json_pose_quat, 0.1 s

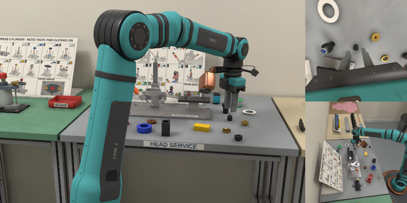R 722 -145 54, 0 0 -100, -64 -77 0, 33. Camera -568 -568 468, 82 49 -28, 51 -86 0
{"arm": {"position": [0.722, -0.145, 0.054], "rotation": [0.000, -0.940, 0.340, 0.000], "gripper": 0.033}}

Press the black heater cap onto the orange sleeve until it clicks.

{"arm": {"position": [0.723, -0.145, 0.022]}}
